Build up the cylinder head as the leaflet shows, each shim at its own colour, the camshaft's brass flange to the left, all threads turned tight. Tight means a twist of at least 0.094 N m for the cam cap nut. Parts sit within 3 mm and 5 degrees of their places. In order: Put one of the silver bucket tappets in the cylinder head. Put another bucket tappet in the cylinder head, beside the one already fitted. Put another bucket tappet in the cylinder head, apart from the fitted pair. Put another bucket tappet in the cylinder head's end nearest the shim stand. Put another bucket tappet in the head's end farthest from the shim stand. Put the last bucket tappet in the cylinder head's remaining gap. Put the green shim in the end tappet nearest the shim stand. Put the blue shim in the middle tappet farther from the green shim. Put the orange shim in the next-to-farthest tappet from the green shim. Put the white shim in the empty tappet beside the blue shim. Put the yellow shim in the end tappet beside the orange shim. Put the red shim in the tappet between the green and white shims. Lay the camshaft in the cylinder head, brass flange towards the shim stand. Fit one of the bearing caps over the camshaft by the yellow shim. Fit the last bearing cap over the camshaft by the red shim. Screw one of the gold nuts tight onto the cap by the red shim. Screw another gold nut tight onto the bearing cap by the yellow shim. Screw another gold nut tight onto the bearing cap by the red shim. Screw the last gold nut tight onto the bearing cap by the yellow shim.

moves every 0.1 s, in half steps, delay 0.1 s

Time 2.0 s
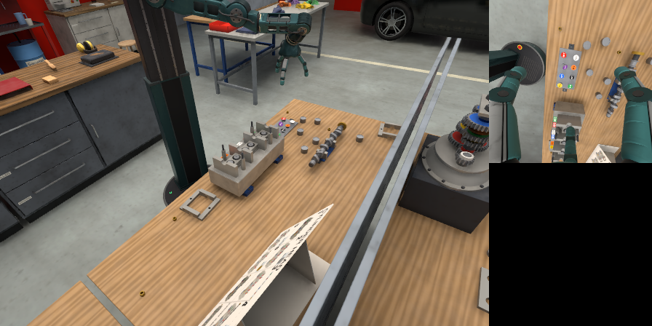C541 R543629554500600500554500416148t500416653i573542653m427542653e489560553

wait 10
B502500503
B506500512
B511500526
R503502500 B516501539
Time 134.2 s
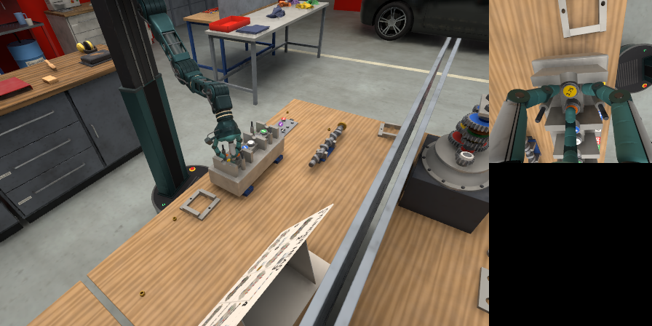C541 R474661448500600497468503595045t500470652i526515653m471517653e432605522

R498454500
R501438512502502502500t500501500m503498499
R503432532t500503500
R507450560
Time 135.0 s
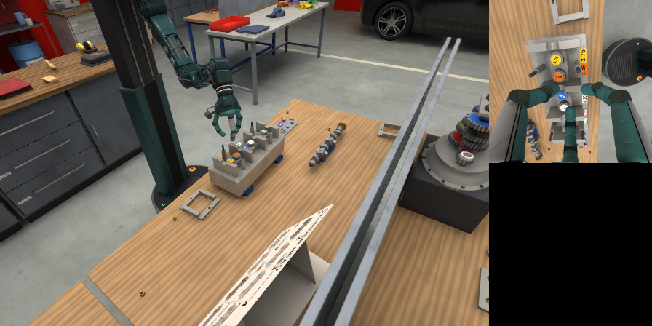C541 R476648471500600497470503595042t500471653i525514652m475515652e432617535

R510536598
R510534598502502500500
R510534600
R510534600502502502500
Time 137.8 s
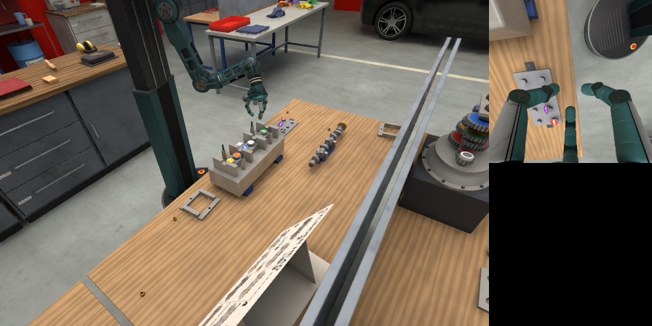C541 R512675547500600500471500596042t500471653i525514652m475515652e447637567

B561502513
B555501511
B547501509
B536501507
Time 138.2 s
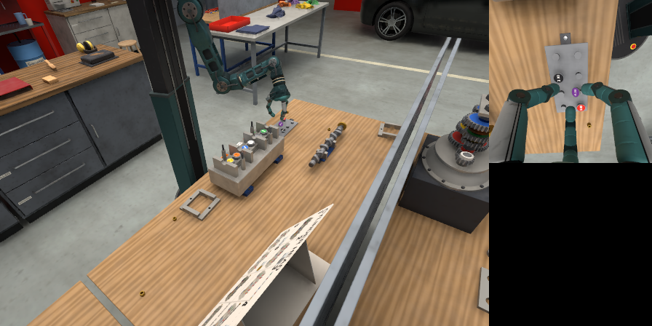C541 R540676543500600500467500594042t500471653i525514652m475515652e471637561

B524501505
R492496503 B511501501
hold
hold
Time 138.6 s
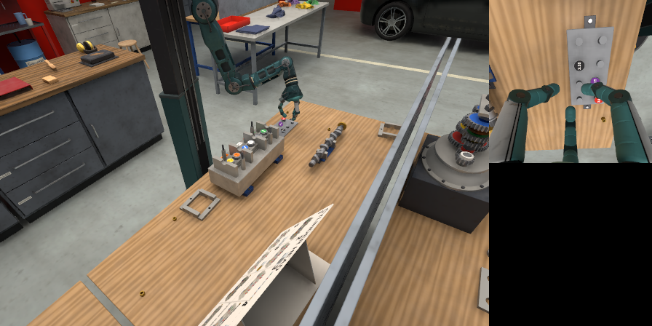C541 R547676542500600500466500594042t500471653i525514652m475515652e477637559

hold
hold
hold
hold
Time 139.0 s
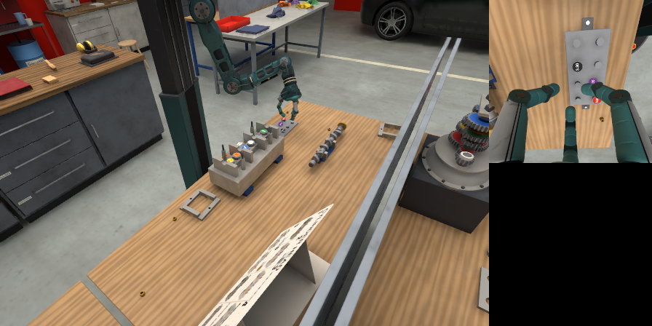C541 R546675542500600500466500594042t500471653i525514652m475515652e477637559

hold
hold
R495506521 B500500500
R492514545
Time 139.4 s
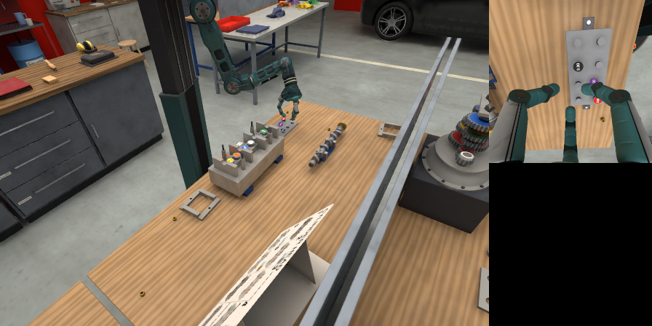C541 R545676544500600500466500594042t500471653i525514652m475515652e476637560

R487522570500502500500
R483528585500504500500
R483538585
R486546573
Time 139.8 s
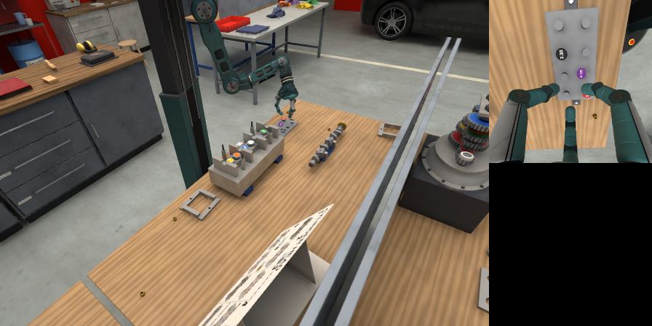C541 R543681558500600499468501595042t500471653i525514652m475515652e473638564

R492548543502502500500
R498542516
R500526502
hold
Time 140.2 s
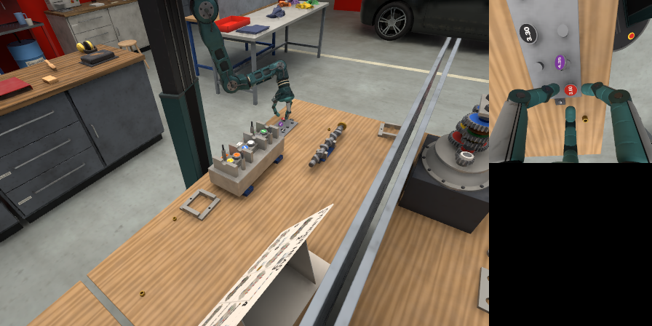C541 R541691566500600500469500595042t500471653i525514652m475515652e472638565

hold
hold
R498508502t500506500i496497500m504498500
R498516502
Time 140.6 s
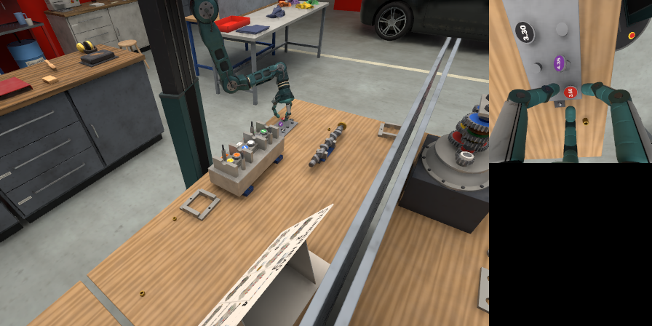C541 R541691566501600500469500595041t500471653i525514653m475514652e472638565

R498514500t500506500i496497500m504498500
Rt500506500i495497500m504498500
R500502500t500506500m504498500
Rt500506500i495497500m504498500
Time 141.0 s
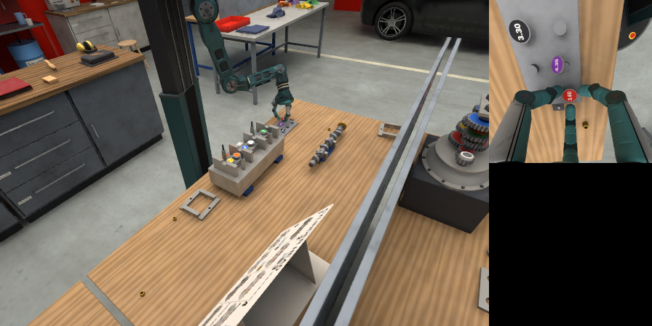C541 R541693567500600500468500595027t500480653i519511653m480512652e472638565

Rt500506500i495497500m504497500
Rt500502499i498499499m501499499
Rt500507496i492495495m508496496
Rt500512493i485492491m514492492
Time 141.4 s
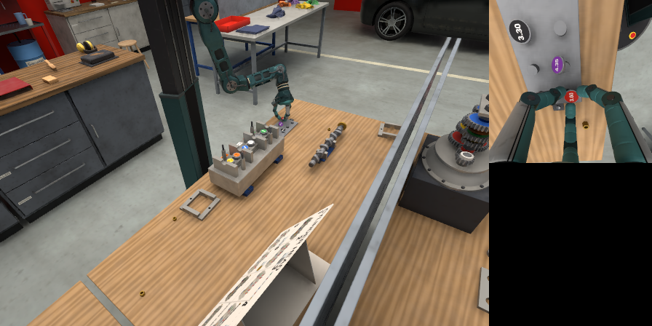C541 R541693567500600500469500595022t500483653i517510653m482510652e472638565

Rt500514493i483490490m516491491
Rt500508496i492495496m509495496
Rt500503499i491495496
Rt500504498i490494495m510494495
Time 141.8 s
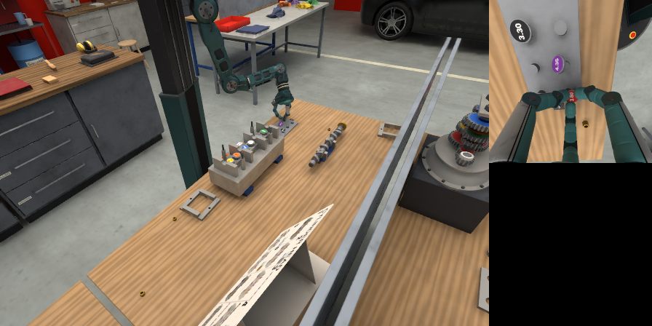C541 R541693567501600500468500595013t500490649i514508651m485509651e472638565

R498504500500500502500i489494495
R498502498t500506498i488493494m512493494
R497488494t500506497i487492493m513493493
R492470485t500507496i486492492m514492492
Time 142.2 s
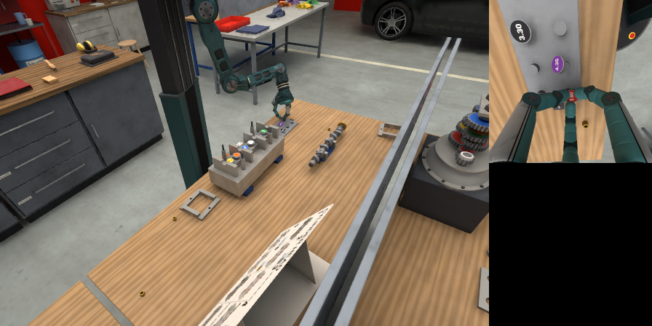C541 R541692566500600500468500595013t500490650i514508651m485509651e472638565

R483454466t500506497i488493493m512493494
R474446445t500504498i490494495m509495495
R466444430
R463444420t500505497i489493494m511494494
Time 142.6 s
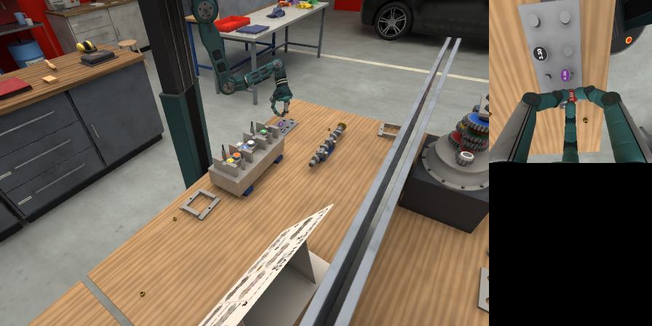C541 R536681556500600501468500595013t500489650i514508651m485509651e467639562

R463446418t500507496i487492492m513493493
R463448418t500508496i485492491m515492492
R461448417
R461448417
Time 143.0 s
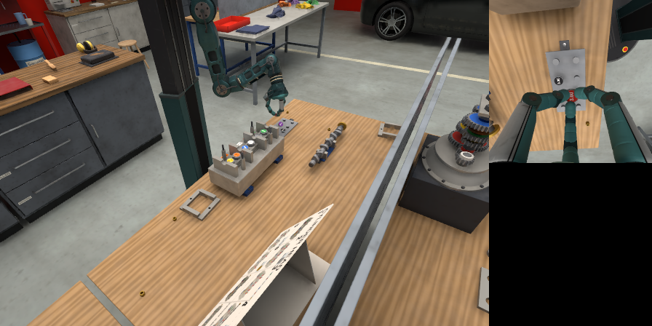C541 R527669538500600501468499595013t500490650i514508651m485509651e462640559

R459450417
R461450417
R460452415
R460456413t500506497i488493493m512493493
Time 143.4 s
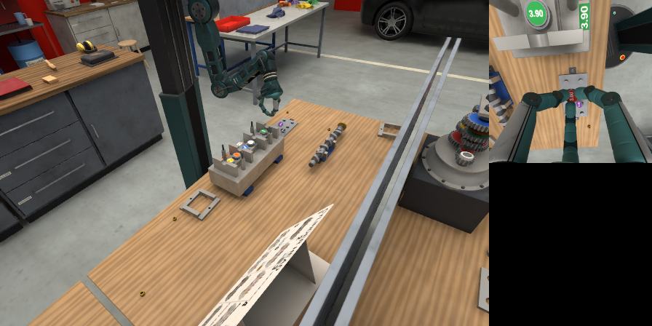C541 R518658519500600501468499595013t500490650i514508651m485509651e464639555

R460458413t500507496i486492492m514492492
R458464411t500504498i490494495m509495495
R457474409
R458488411
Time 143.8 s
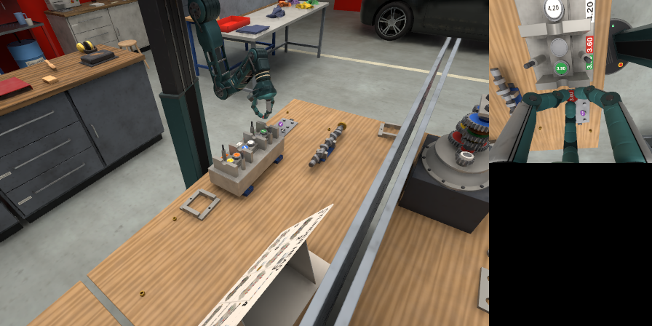C541 R509650500500600501468499595013t500490650i514508651m485509651e468638547

R466516426
R475540449i490494494m510494494
R486546474t500506497i488493493m512493494
R495540493t500507496i486492492m514492492
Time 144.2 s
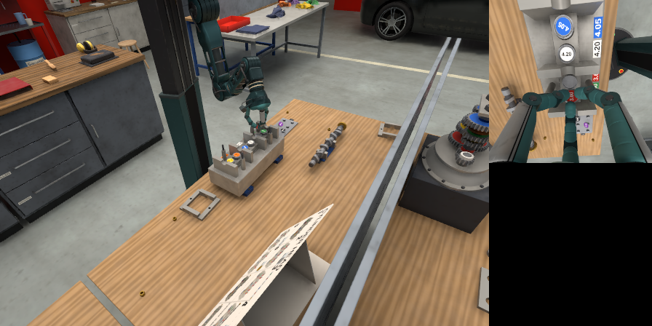C541 R503657487500600501468499595013t500490650i514508651m485509651e465638545

R500524500t500506497i488493493m512493494
Rt500504498i490495495m509495495
hold
hold
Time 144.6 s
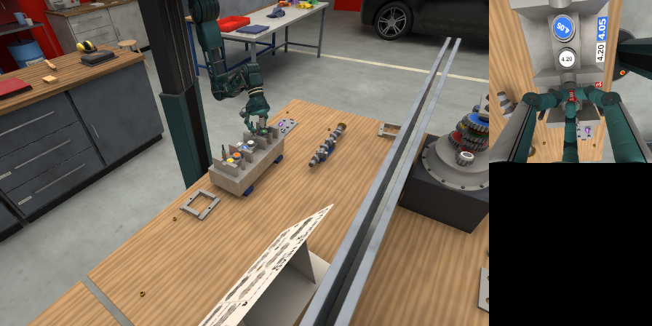C541 R503660487500600500468500595013t500490650i514508651m485509651e464639547

R502500500496502499500
R502504498492508499500
R500508498492508499500
R500510500
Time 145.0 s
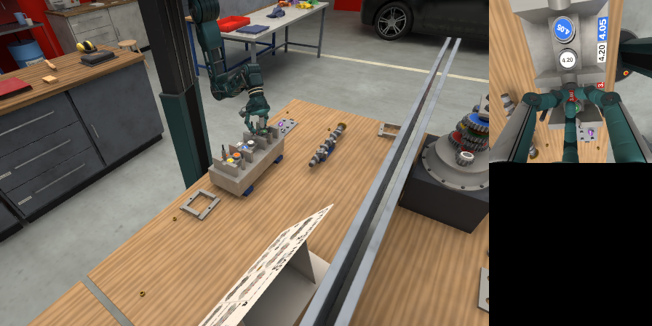C541 R504661487501600496472504596013t500490650i514508651m485509651e463639549

R500510500
R500510500
R500508500
R500506500
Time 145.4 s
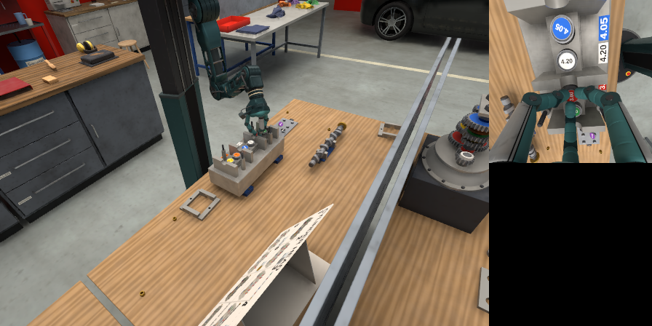C541 R504663487501600496472504596013t500490650i514508651m485509651e462639550

R500506500
hold
R500502500i490494494m510494494
Rm510494495
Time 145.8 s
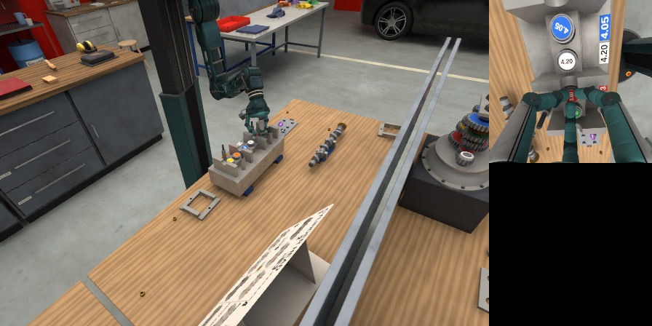C541 R504663487501600495472505596013t500490650i514508651m485509651e462639550

Rt500505497i489493493m511494494
Rt500504497i490494494m510494495
Rt500499499i495497497m505497497
Rt500491502i502501500m498501500
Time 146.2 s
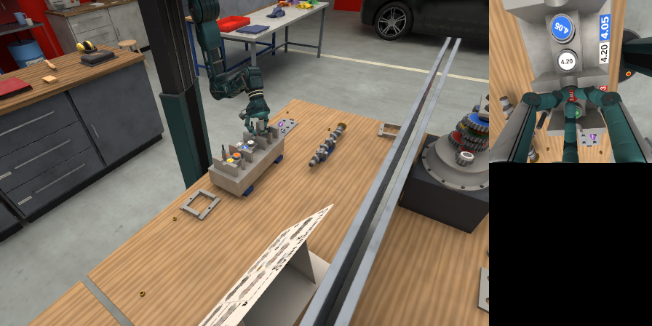C541 R504663487501600496472504596013t500490649i514508651m485509651e462639550

Rt500487503i506504501m495503501
Ri507504502m494503502
Rt500492502i507504502m494503502
R499498496t500492502i506503501m498501501
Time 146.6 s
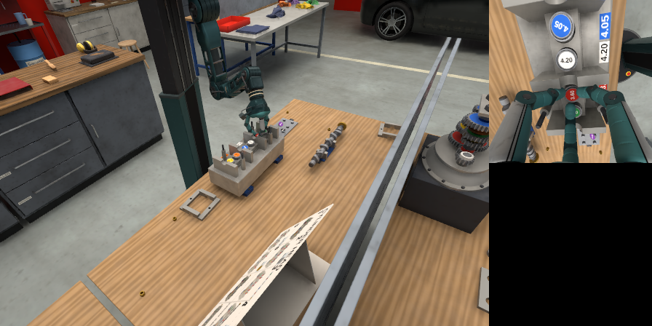C541 R504663487501600496472504596027t500480651i520511652m480511652e462639550

R499494496i504502501m498501501
R497488494t500493503
R497484494t500493502i499500500m501500500
R497476496t500494502i498499500
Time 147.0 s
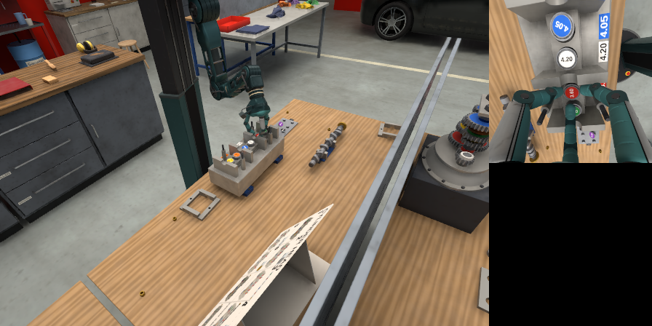C541 R504661487501600496472504596032t500476653i522513653m479512653e462639549

R499464496500498500500
R510450497500492500500
R531440504500486500500t500502500
R556444511500484502500t500504499
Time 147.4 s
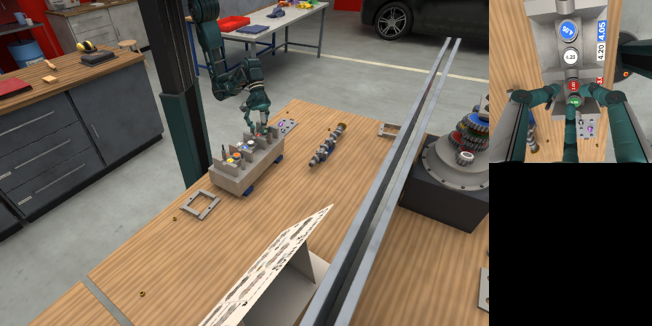C541 R507651487501600496466504594033t500473654i521512653m480512653e467638544

R581466515502482502500
R597492519502480502500
R604512520502478500500
R602524521502478500500
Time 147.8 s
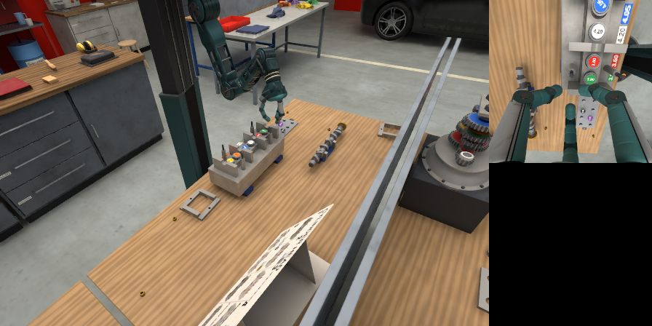C541 R529649492500600497451502587031t500476653i521512653m480512653e479634540

R599534519502478500500
R597540519502478500500
R597544519502478498500
R597546517500478498500
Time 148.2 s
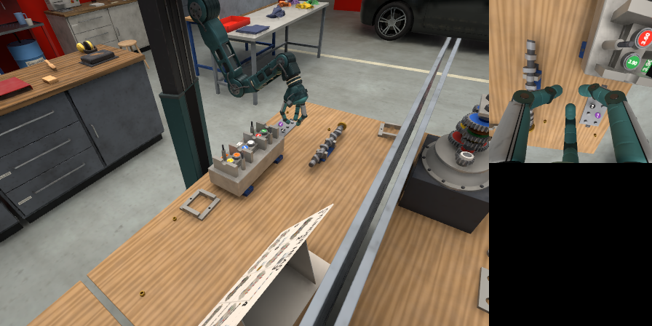C541 R548656495499600499439501579031t500476653i521512653m480512653e487631540

R595546517500478498500
R593548518502480498500
R593550516502480498500
R587550515502480498500
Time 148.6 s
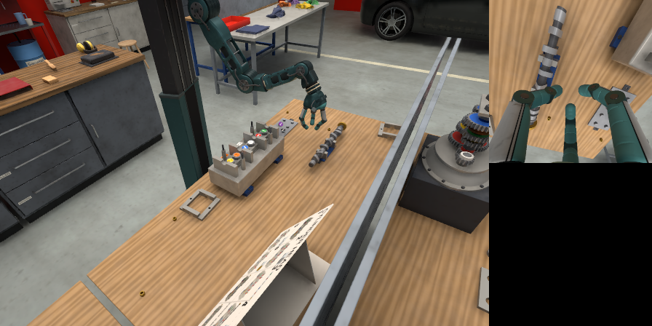C541 R571668500499600499426500567031t500476653i521512653m480512653e498625539

R575552514502482498500
R556550511500486498500
R529544504500490498500
R508534499
